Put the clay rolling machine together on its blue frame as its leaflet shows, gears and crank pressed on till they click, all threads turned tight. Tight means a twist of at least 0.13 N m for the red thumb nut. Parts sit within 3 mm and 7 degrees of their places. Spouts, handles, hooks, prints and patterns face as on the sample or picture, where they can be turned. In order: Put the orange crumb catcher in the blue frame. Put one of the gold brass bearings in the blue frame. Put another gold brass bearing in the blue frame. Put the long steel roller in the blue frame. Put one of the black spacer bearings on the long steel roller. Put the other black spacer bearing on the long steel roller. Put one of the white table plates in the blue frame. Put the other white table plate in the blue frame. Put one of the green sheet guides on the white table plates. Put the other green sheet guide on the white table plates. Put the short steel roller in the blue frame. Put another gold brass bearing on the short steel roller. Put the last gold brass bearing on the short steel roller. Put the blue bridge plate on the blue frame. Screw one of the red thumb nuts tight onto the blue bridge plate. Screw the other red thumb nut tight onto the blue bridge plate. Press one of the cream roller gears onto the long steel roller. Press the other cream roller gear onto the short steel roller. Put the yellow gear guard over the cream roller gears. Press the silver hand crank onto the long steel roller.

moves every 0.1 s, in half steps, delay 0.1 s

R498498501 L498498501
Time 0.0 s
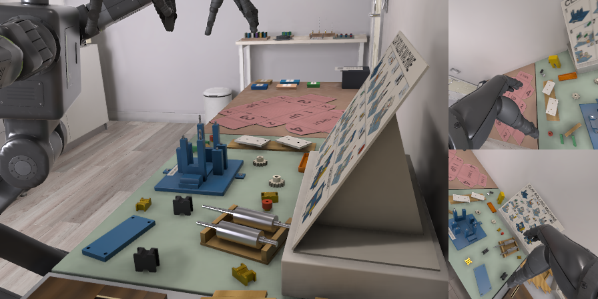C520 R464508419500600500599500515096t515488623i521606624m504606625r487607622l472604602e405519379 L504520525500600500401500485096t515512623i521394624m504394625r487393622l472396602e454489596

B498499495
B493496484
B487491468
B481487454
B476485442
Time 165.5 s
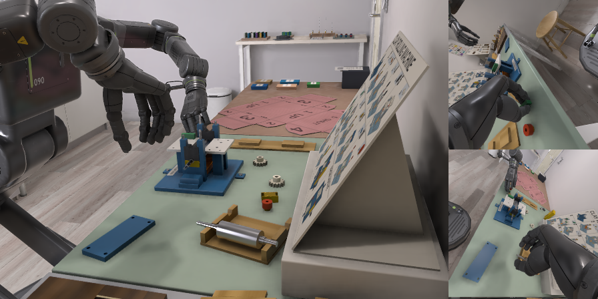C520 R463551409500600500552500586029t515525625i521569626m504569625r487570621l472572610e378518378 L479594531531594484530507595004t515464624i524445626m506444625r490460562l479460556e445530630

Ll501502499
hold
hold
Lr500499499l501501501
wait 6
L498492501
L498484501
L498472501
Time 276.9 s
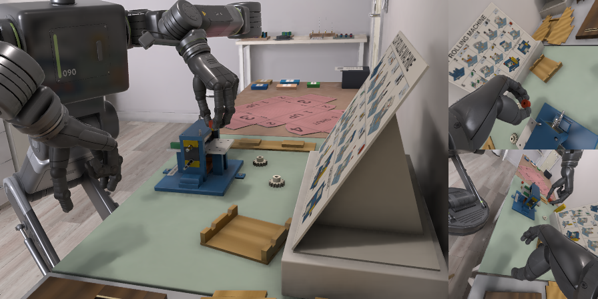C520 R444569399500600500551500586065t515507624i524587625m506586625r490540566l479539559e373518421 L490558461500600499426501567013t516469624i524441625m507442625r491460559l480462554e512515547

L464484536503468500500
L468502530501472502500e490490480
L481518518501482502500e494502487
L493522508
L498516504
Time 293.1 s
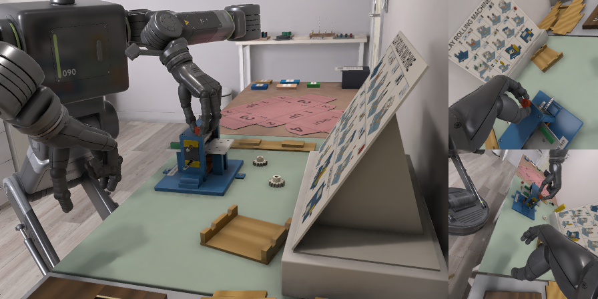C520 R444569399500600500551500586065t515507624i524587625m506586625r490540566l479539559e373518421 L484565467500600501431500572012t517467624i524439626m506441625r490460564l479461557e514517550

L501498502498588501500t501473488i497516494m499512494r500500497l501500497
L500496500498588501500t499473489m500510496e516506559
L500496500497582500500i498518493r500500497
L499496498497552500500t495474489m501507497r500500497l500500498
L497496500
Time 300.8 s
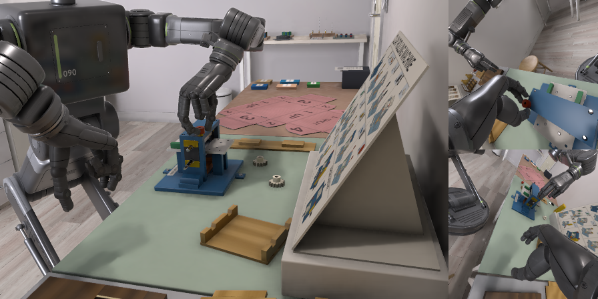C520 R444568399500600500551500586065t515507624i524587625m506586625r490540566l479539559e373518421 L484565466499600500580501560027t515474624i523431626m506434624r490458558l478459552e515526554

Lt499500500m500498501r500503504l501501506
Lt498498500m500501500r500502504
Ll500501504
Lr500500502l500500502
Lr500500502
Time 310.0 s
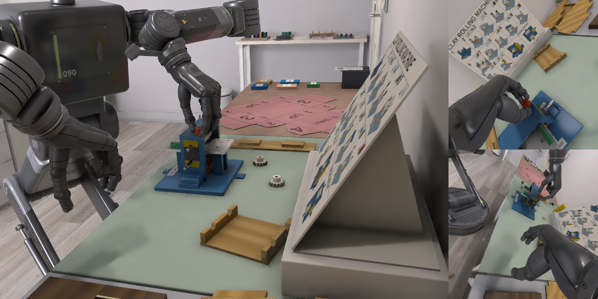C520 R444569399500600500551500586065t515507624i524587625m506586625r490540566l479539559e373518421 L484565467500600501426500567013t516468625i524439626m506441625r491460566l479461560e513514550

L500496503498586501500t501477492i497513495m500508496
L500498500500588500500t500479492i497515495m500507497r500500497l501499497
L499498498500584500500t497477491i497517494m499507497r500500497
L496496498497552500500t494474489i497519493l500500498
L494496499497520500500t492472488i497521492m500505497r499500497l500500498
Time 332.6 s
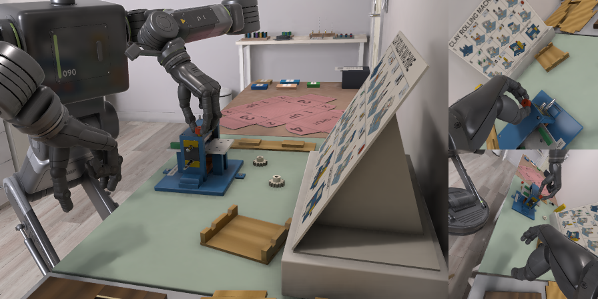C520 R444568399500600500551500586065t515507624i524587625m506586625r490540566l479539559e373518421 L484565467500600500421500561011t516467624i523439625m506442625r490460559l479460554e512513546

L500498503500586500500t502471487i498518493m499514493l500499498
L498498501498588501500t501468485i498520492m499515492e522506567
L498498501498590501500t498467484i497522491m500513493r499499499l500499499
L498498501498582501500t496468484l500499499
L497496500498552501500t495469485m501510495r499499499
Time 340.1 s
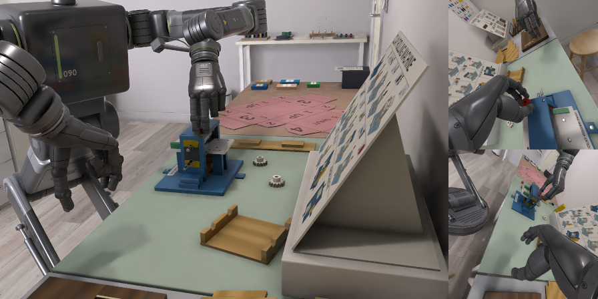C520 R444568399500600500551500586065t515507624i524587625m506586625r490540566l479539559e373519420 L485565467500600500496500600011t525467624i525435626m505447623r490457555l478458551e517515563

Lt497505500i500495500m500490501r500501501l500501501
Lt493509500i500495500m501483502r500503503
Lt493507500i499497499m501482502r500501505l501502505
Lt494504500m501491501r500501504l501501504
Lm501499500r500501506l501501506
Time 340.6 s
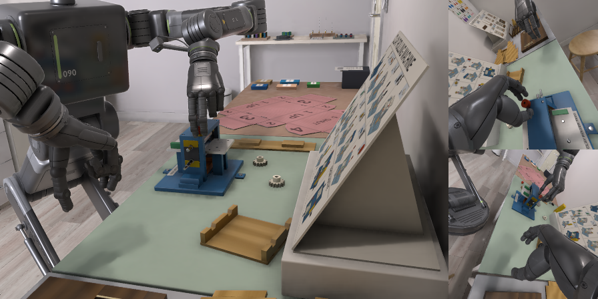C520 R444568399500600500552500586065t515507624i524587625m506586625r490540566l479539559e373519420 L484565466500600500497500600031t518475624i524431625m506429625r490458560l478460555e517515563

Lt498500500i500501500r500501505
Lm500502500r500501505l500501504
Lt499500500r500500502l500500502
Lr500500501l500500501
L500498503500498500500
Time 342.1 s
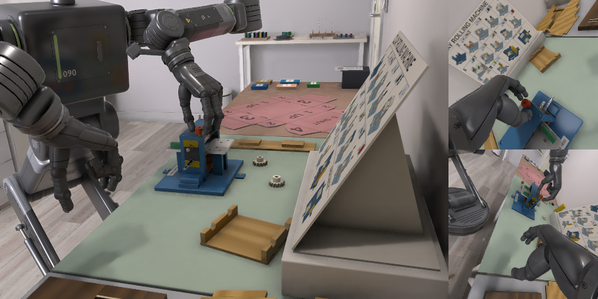C520 R444569399500600500551500586065t515507624i524587625m506586625r490540566l479539559e373519420 L484565467500600500418500558029t515475624i524432625m506431625r490460566l478461560e511512545

L498496504500484500500
L500498503
hold
hold
Lt500498500i500502500m500502500
Lt500496500i500504500m500504500
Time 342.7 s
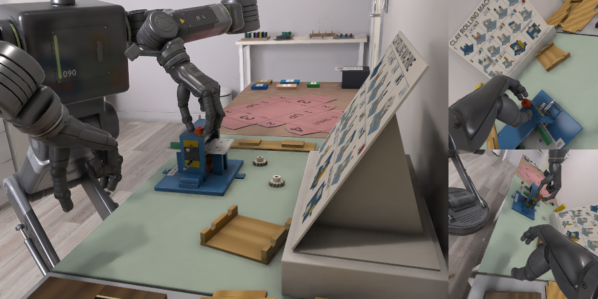C520 R444568399500600500551500586065t515507624i524587625m506586625r490540566l479539559e373519420 L484565467500600500414500552029t515475624i524432625m506431625r490460566l478461560e510512543

Li500504500m500504500
Lt500496500i500504500m500504500
Lt499497500i500504500m500504500
Lt499497500i500504500m500504500
Lt500497500i500500501m500504500
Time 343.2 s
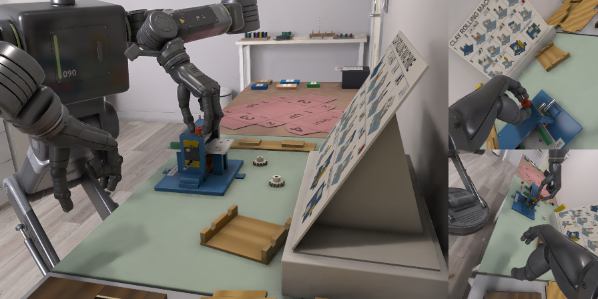C520 R444568399500600500551500586065t515507624i524587625m506586625r490540566l479539559e373519420 L484565467500600500415500552017t515470624i524437625m506438625r490460566l478461560e510512543

Lt500497500i500499500m500504500
Lt500501500m500505500
Lt501492498i499507498m500504498r500500499l501500499
Lt502483494i498511497m500507496r500500497l501500497
Lt502484495
Lt502483494m500507496r500500497
Lt502483494i499510497r500500497l501500498
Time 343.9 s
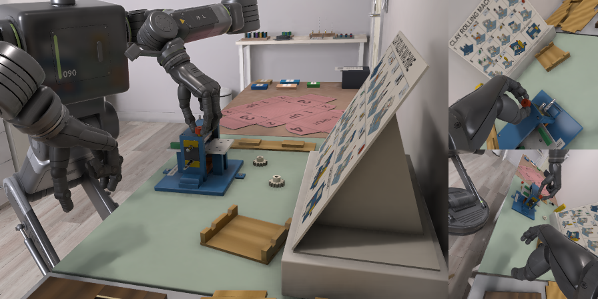C520 R444568399500600500551500586065t515507624i524587625m506586625r490540566l479539559e373519420 L484565467500600500415500552012t515467624i524439625m506441624r490460563l479461557e510512543

Ll501500498
Lm499507497r500500497l500500498
Lr500500497l500500498
L498496501500506500500
L501498502500536500500r500499498l500499498e513498530
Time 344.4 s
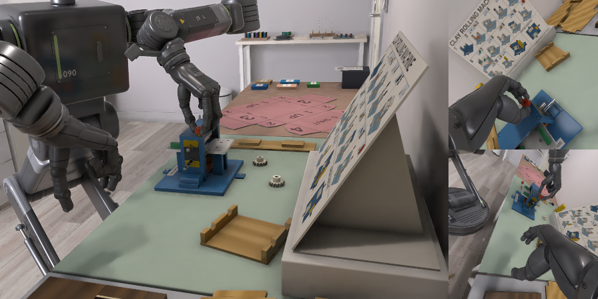C520 R444568399500600500551500586065t515507624i524587625m506586625r490540566l479539559e373519420 L484565467500600501415500553011t515466623i525439625m506441624r490460559l479461554e511512544

L501498502498570501500
L501496502498584501500t501480493i497511496m500507497r499499498l500499498
L500498500498588501500t499478491i497513495m500507497r499499499e522508567
L498498501500590500500t497475490i497516494m500507497l500499499
L497496500497584500500r500498499
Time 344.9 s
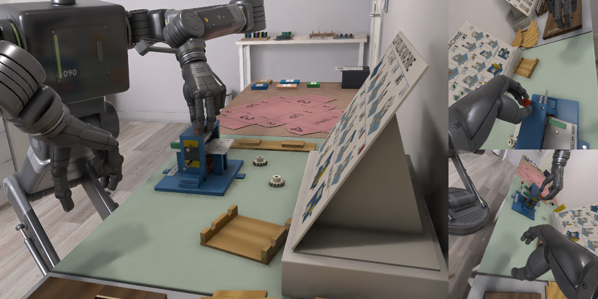C520 R444568399500600500551500586065t515507624i524587625m506586625r490540566l479539559e373518421 L485565467500600501474499597010t520466623i523437626m505445623r490459557l478459551e516513560

L497496500497550500500t495476490i498518494
L497496500497520500500t493476490
L494496499
Lt490476490i498519493m501502499
Lt493482493i498514495
Lt497494498i499505499m500501500
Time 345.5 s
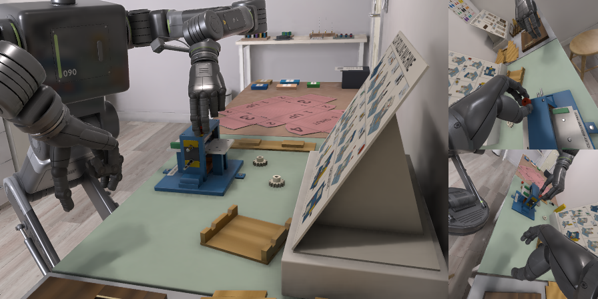C520 R444568399500600500551500586065t515507624i524587625m506586625r490540566l479539559e373518421 L485565467500600499496501600008t522465623i525437626m505447623r490457556l478459551e517515563

L494496499t500501500i499499500m500499500
Lt499501500i500499500m500498500
Lt499501500i500498500m500497500
Lt498502500i500498500m500496500
Lt497506500i500495500m500490501r500501501l500501501
Lt494509500i500495499m500484502r500503503l500501504
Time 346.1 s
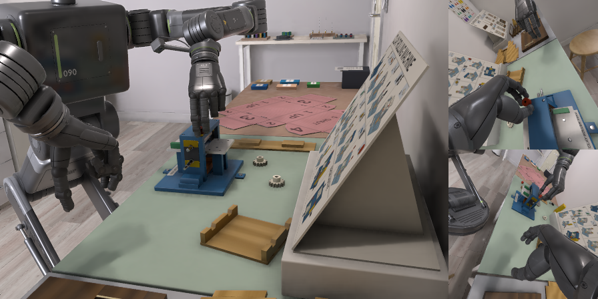C520 R444568399500600500551500586065t515507624i524587625m506586625r490540566l479539559e373518421 L485565467500600499497501600013t523468624i524434626m505446622r490457556l478459551e517515563

Lt494506500i500497499m501483502r500502506l500501503
Lm501492501r500500505l501501506
Lt497500501m501499501r500500503l501501504
Li500501500r500500502l501501504
Lm500502500r500500502l500500502
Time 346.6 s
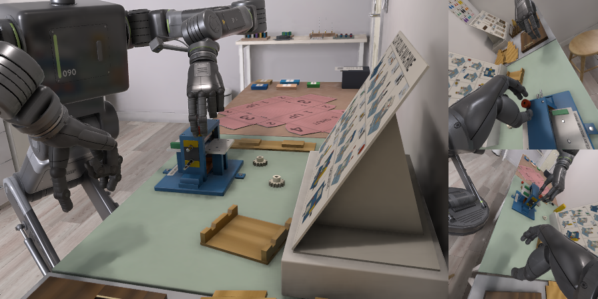C520 R444568399500600500551500586065t515507624i524587625m506586625r490540566l479539559e373518421 L484565466500600499497501600030t516475624i524431625m506430625r490459562l479461558e517515563

Lt499500500r500500502
Lr500500502l500500501
L498498501500498500500r500500502
L500498503501488502500
L500498503500474500500r500500501
L498498501500456500500e495486481
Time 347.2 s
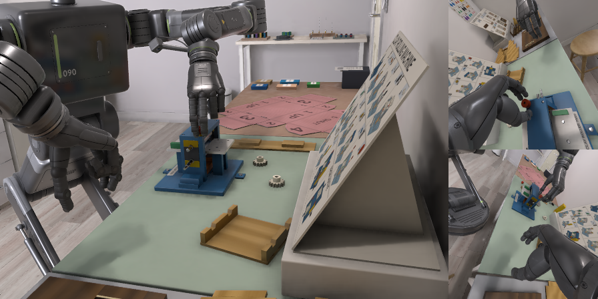C520 R444568399500600500551500586065t515507624i524587625m506586625r490540566l479539559e373518421 L485565467500600500490500600029t515475625i524431625m506431625r490459566l479461560e517514562

L497498502500442500500
L498498504502432499500
L498498504500424500500
L498496501500428500500
L498498501500436500500e476494440
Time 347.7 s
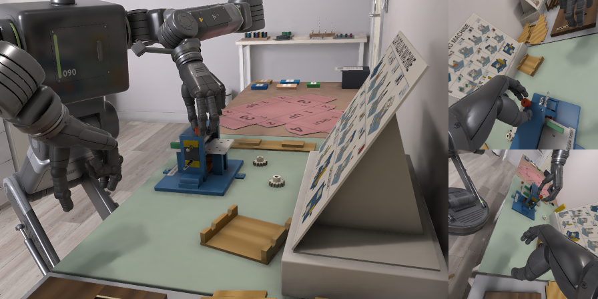C520 R444568399500600500551500586065t515507624i524587625m506586625r490540566l479539559e373518421 L484565467500600500436500577029t515475625i524431625m506431625r490460566l479461560e513512550

L498498501500452500500
L500498503502466499500
L500498503502482499500
L500498503
hold
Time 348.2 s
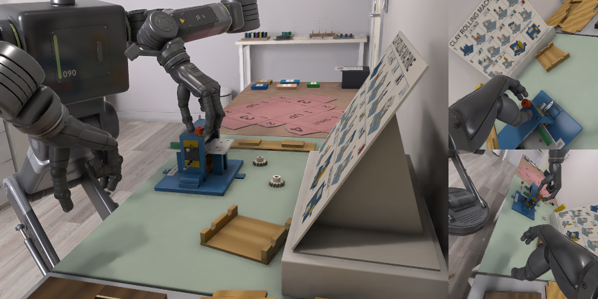C520 R444568399500600500551500586065t515507624i524587625m506586625r490540566l479539559e373519420 L484565467500600500414500551029t515475625i524431625m506431625r490460566l479461560e510511543

hold
Lt500497500i500502500m500502500
Lt500495500i500505500m500504500
Lt500495500m500504500
Lt500495500i500505500m500504500
Lt500496500i500505500m500504500
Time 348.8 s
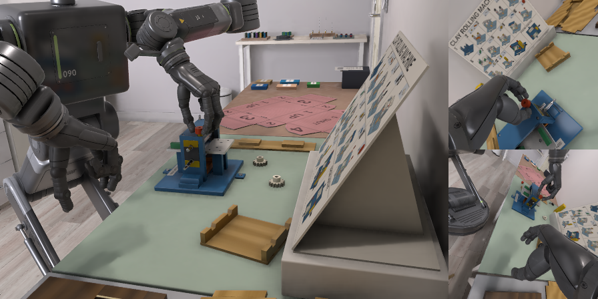C520 R444568399500600500551500586065t515507624i524587625m506586625r490540566l479539559e373519420 L484565467500600500414500552019t515470625i524436625m506435625r490460566l479461560e510511543

Lt500495500i500505500m500504500
Lt499500500i499500500m500504500
Lm500504500
Lt500498499i500502499m501500500
Lt501485496i499509498m500504498r500500499l500500499
Lt502476492i499513496m500509495r500500497l501500497
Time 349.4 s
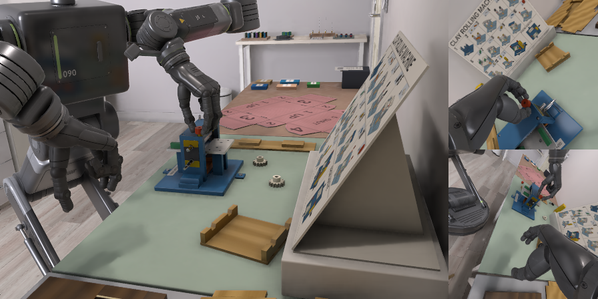C520 R444568399500600500551500586065t515507624i524587625m506586625r490540566l479539559e373519420 L484565467500600500414500552015t515469625i524438626m506439625r490460566l479461560e510511543

Lt502476491i498513496m499511495
Lr500500497
Lr500500497l501500497
Li497513495m500509496
Lr500500497
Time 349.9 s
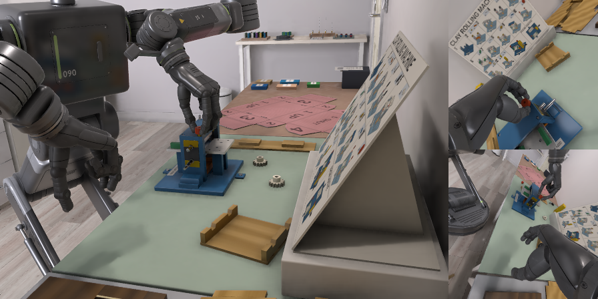C520 R444568399500600500551500586065t515507624i524587625m506586625r490540566l479539559e373519420 L484565467500600500414500552011t515466624i524439626m506441624r490460561l479461556e510511543

Lt503478491r500500497l500500498
L500498503498506501500
L501498502498536501500
L501498502500570500500t503477492r500499498l500499498e525500561
L500498503500586500500t502474490i497514495m499509496
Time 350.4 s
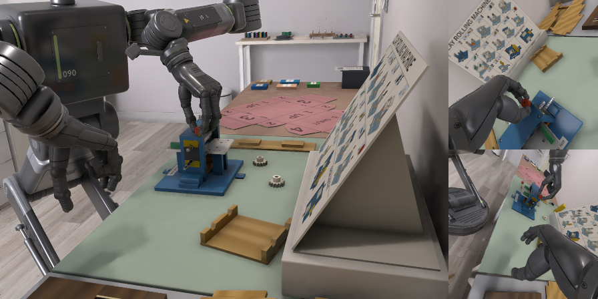C520 R444568399500600500551500586065t515507624i524587625m506586625r490540566l479539559e373518421 L484565467500600500431500573011t518467624i524439625m506442624r491460558l479461553e513511550

L500498503500588500500t500471488i497516494m499509496
L498498501498588501500t498469486i497519493m500510496r499499499l500499499
L500498500498582501500t495470486i498521492e511510540
L499496498497554500500t494470486m501507496r499498499l500499500
Lt491471486i497522491l500499500
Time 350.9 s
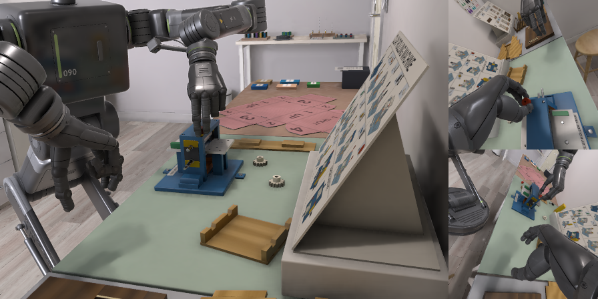C520 R444569399499600500551500586065t515507624i524587625m506586625r490540566l479539559e373519421 L485566467500600500495500600007t525464624i525438626m506447623r490458556l478459551e517514563

Lt489471486m500504497
hold
Lt496478491i496516494m500503498
Lt496492498i499506499m500501500
Lt500501500i501500500m500499500
Lt499501500i501499500m500498500
Lt499502500i500498500m500497500
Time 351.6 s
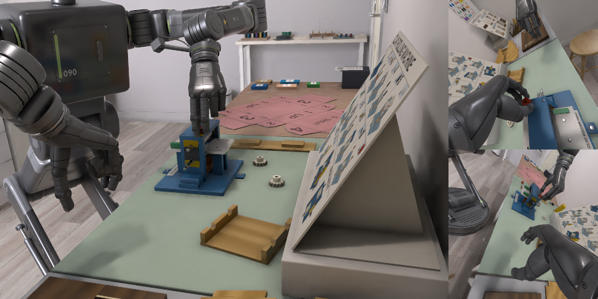C520 R444568399500600500551500586065t515507624i524587625m506586625r490540566l479539559e373518421 L485565467500600500496500600010t526466624i526436626m505446623r490457556l478458551e517514563

Li500498499m500496500
Lt497505500i500495499m501490501r500501501l500501501
Lt492509500i499495499m501484502r500501502l500500503
Lt491508500m502483502r500502506l500501504
Lt493504500i499499500m501492501r500501504l501503504
Li499500500m500499501r501503504l501502505
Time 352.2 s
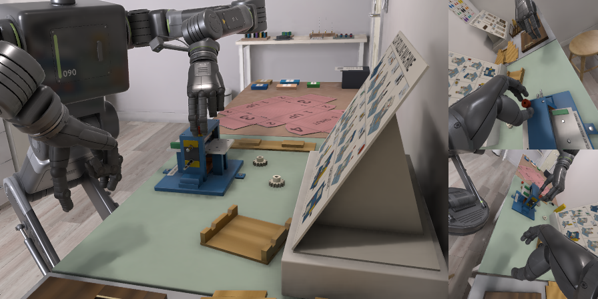C520 R444568399500600500552500586065t515507624i524587625m506586625r490540566l479539559e373518421 L484565466500600499497501600030t518475624i525430625m507429625r490459560l478459554e517514563

Lt498500500i499501500r500502503
Lr500501503
Lm500501500l500500502
hold
L500498503500498500500r500499501
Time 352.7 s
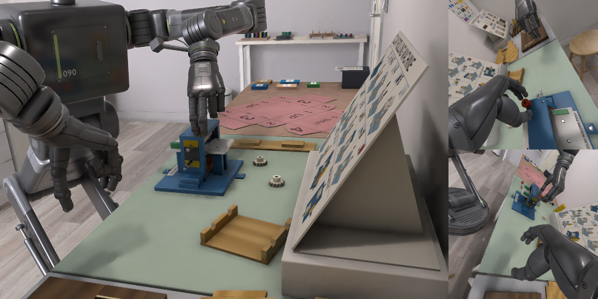C520 R444568399500600500551500586065t515507624i524587625m506586625r490540566l479539559e373518421 L484565466500600500496500600029t515475624i524431625m506431625r490461564l478461559e517514563

L500498503500488500500r500499501
L497498502500474500500r500499501
L497498502500458500500
L500498503500442500500r500500501
L500498503500432500500e487486457
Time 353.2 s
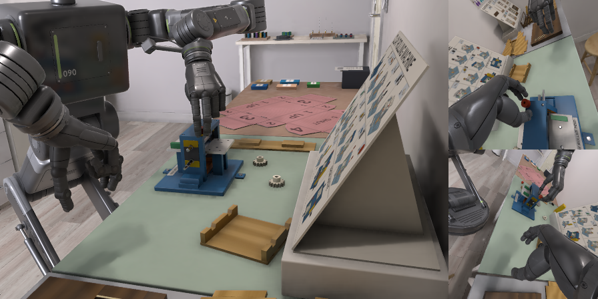C520 R444568399500600500551500586065t515507624i524587625m506586625r490540566l479539559e373518421 L484565467500600500466500594029t515475624i524431625m506431625r490460566l478461560e516513559

L498498501500424500500
L498496501500428500500
L497498502500436500500
L500498503502452499500e481492456
L500498503502468499500
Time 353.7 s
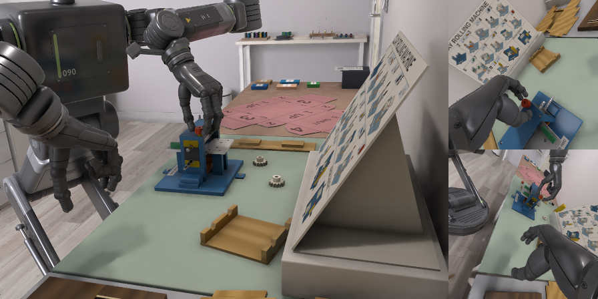C520 R444569399500600500551500586065t515507624i524587625m506586625r490540566l479539559e373518421 L484565467500600500418500558029t515475624i524431625m506431625r490460566l478461560e511511545

L500498503500484500500
L500498503500494500500
L500498503
hold
Lt500499500i500502500m500503500
Lt500496500i500504500m500505500
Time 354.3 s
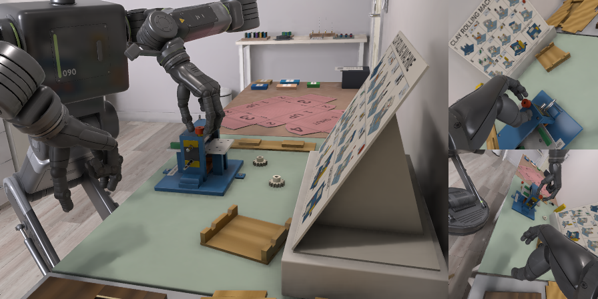C520 R444568399500600500551500586065t515507624i524587625m506586625r490540566l479539559e373518421 L484565467500600500414500551029t515475624i524432625m506431625r490460566l478461560e510510543

Li500504500m500505500
Li500505500m500505500
Lt500497500i500505500m500505500
Lt500497500i500505500m500505500
Lt499497500i500501500m500505500
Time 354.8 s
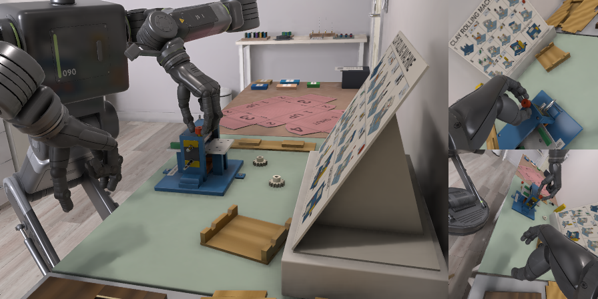C520 R444568399500600500551500586065t515507624i524587625m506586625r490540566l479539559e373518421 L484565467500600500414500552017t516470624i524438626m506439626r490460566l478461560e510510543

Lt499497501i500499500m500501500
Lt500496499i499504499m500503498
Lt502483494i498511496m499509495r500499498l501500498
Lt502482493m499511495r500500497
Lt502480492i498512496m499512495l501499497
Lt503478492i498512496r500500497
Lt503478491i498513496r500500497l501500497
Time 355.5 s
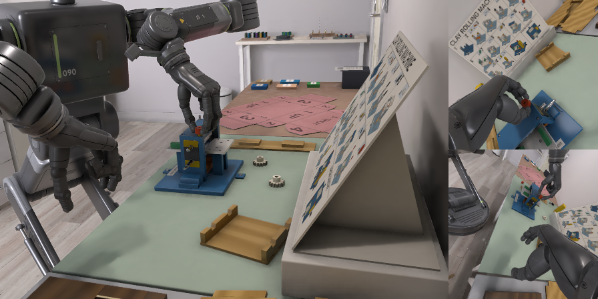C520 R444568399500600500551500586065t515507624i524587625m506586625r490540566l479539559e373518421 L484565467500600500414500552011t515467623i524439625m506442625r490460563l479460557e510510543

Lr500500497l500500498
L500498503500506500500r500500497l500500498
L500498503500536500500r500500497l500500498
L501498502500570500500
L501498502498586501500t502476490i497515494m500511494r500499498l500499498e528508572
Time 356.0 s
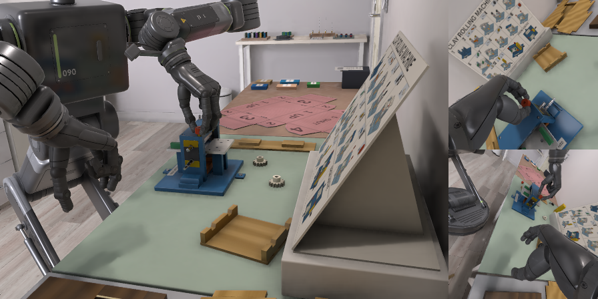C520 R444568399500600500551500586065t515507624i524587625m506586625r490540566l479539559e373518421 L484565467500600501425500566011t517467623i524439626m505443625r490460559l479460554e513511550

L498498501498588501500t500472488i497517493m500511494l500499498
L498498501500590500500t497470486i497519492m500511494
L498496501500584500500t494471487r499499499l500499499
L497496500498552501500i497520492m500508496
Le501500504
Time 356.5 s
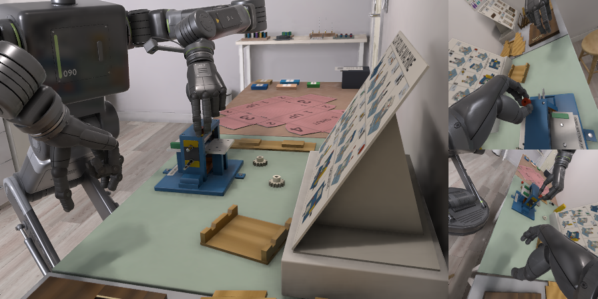C520 R444568399500600500551500586065t515507624i524587625m506586625r490540566l479539559e373518421 L485566467500600500493500600007t524465623i523438626m505448623r490459557l478459551e517514563

Lt490472487i497521491m500505497r500499499
hold
Lt496480492i498517494m500504498
Lt496493498i500506499m500501500
Lt500501500i501500500m500499500r500501500
Lt499501500i501499500m500498500
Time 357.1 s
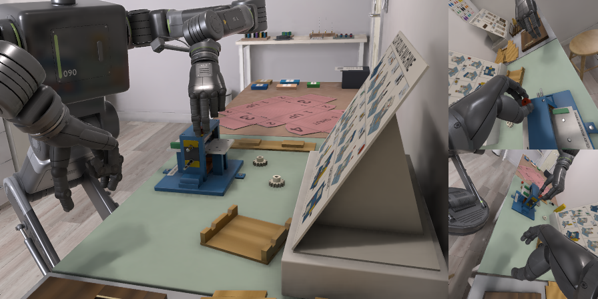C520 R444568399500600500551500586065t515507624i524587625m506586625r490540566l479539559e373518421 L485565467500600500496500600008t526466623i522437626m505448623r490458556l478458551e517514563

Lt499502500i500498500m500497500
Lt499502500i500498500m500497500
Lt497506500i500495499m500490500r500500502l500501501
Lt494508501i501495499m501483502r500501504l500500503
Lt493506501i501497499m501481502l500501503
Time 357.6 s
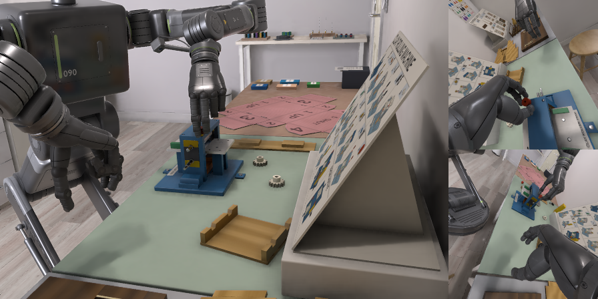C520 R444568399500600500551500586065t515507624i524587625m506586625r490540566l479539559e373518421 L485565467499600500497500600022t523472623i523431625m505439623r490459558l478459552e517514563

Lt493503501m502489502r500501506l501503504
Li500501500m501499501l501502504
Lr500500504
Lt499500500m500503500r500500502
Lr500500502l500500502
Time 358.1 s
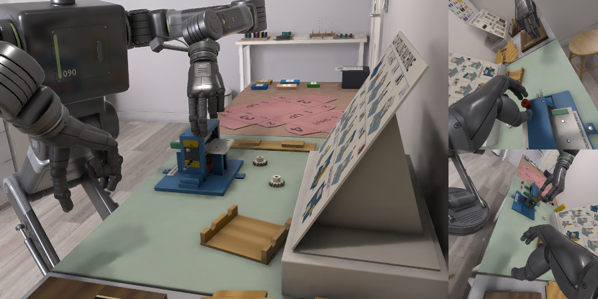C520 R444568399500600500551500586065t515507624i524587625m506586625r490540566l479539559e373518421 L484565466500600500496500600029t516475624i524431625m506431625r490460565l479461558e517514563

Lt499500500
L500498503499498498500
L500498503500488500500
L500498503500474500500
L497498502500458500500
L497498502500442500500
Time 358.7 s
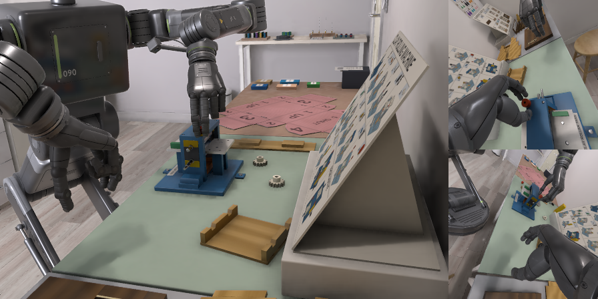C520 R444568399500600500551500586065t515507624i524587625m506586625r490540566l479539559e373518421 L484565467500600500483500598029t515475624i524431625m506431625r490460566l478461559e517513561

L498498501500430500500e486488453
L498496501500424500500
L500496503500430500500
L500498503500438500500e478492446
L498500504500452500500
